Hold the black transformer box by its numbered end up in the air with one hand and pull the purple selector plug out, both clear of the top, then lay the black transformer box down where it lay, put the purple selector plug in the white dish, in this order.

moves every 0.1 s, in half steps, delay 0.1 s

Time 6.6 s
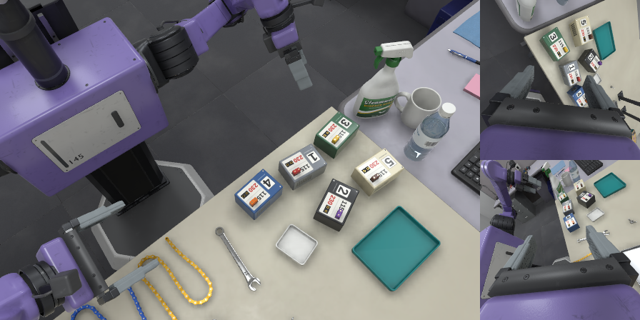C563 R455641290563547562553532422094e340640259 L529668391542585468501465406094e483680465

hold
L502502495500506500500
L505506485501514497500
L512510474502528495500
L516516462504538492500
L520518456505546490500
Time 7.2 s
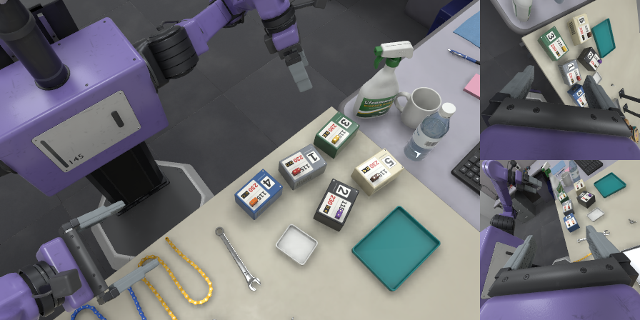C563 R455641290563547562553532422094e340640259 L530669389541585466493465406094e484680464

L521520452505550490500
L520520450505554490500
L520522450505554490500
L520522450505554490500
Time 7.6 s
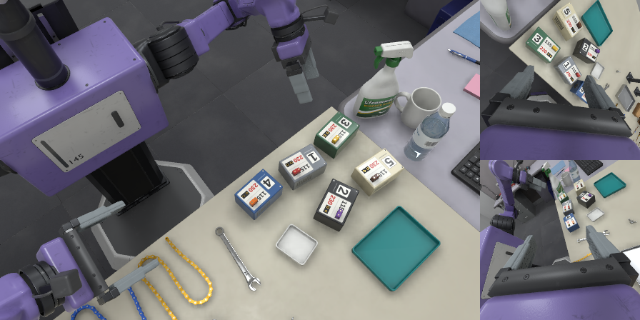C563 R455641290563547562553532422094e340640259 L533672382535584458468469411094e487681463

L520522450505554490500
L520522450505554490500
L520522450505554490500
L521522452505554490500
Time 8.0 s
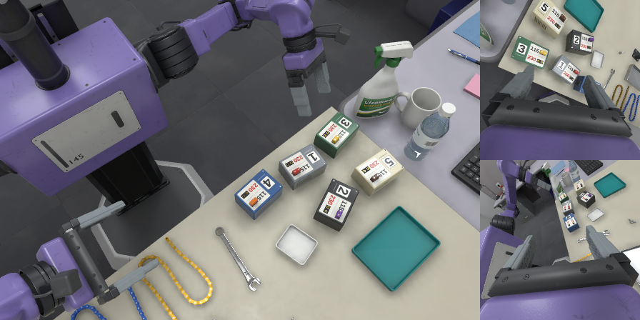C563 R455641290563547562553532422094e340640259 L536676375526584452442474423094e491679461

L521522452504554488500
L521522452502554489500
L519522453503554490500
L519522453505552490500
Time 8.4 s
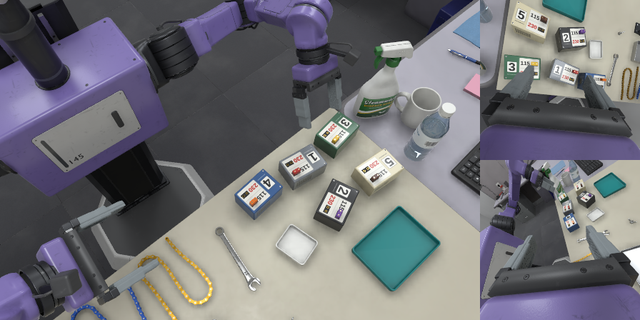C563 R455641290563547562553532422094e340640259 L539679367517584448422479442094e496676458

L519522454505552490500
L521522454505552490500
L519522454505554490500
L519522454505554490500
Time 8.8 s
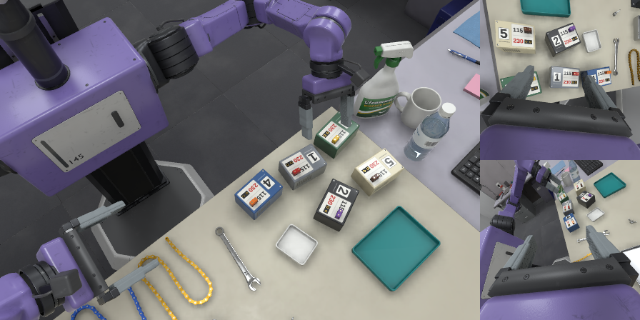C563 R455641290563547562553532422094e340640259 L542682361508584447409484462094e501673456

L519524454505554490500
L521526454505554490500
L521528454505554490500
L521530452505554490500
